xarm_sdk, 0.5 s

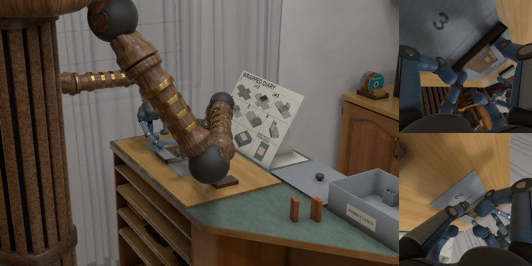R 579 -215 70, 23 48 -85, 35 77 53, 15, tips 0 0 179, 34 0 132, 0 34 132, -35 0 132. L 663 -32 55, -30 -48 -83, 83 -55 2, 79, tips 0 91 179, 34 0 132, 0 -7 179, -35 0 132. Base. Camera -1124 -1107 902, 83 42 -36, 46 -89 0
right.set_servo_cartesian([579.1, -214.5, 70.4, 147.8, 0.3, 155.1])
right.set_gripper_position(65)
right.move_thumb(0.0, -0.3, 178.9)
right.move_index(34.5, 0.1, 132.2)
right.move_middle(0.2, 34.3, 132.2)
right.move_ring(-34.6, 0.4, 132.5)
left.set_servo_cartesian([663.2, -32.1, 55.1, 178.6, 34.3, 55.6])
left.set_gripper_position(343)
left.move_thumb(0.0, 91.2, 179.5)
left.move_index(34.1, -0.2, 132.0)
left.move_middle(0.1, -7.3, 178.7)
left.move_ring(-34.6, -0.2, 132.2)
base.move(0.0, 0.0, 0.0)

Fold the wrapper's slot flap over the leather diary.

right.set_servo_cartesian([527.7, -227.8, 58.2, 147.8, -0.1, 145.9])
right.set_gripper_position(66)
right.move_thumb(0.0, -1.1, 179.3)
right.move_index(34.6, 0.0, 132.1)
right.move_middle(0.2, 34.4, 132.1)
right.move_ring(-34.7, 0.4, 132.4)
left.set_servo_cartesian([662.8, -32.0, 51.7, 178.8, 33.9, 55.6])
left.set_gripper_position(361)
left.move_thumb(0.0, 91.8, 179.7)
left.move_index(34.2, -0.2, 132.5)
left.move_middle(4.4, -11.4, 180.8)
left.move_ring(-34.4, -0.3, 132.6)
base.move(0.1, 0.0, 0.0)
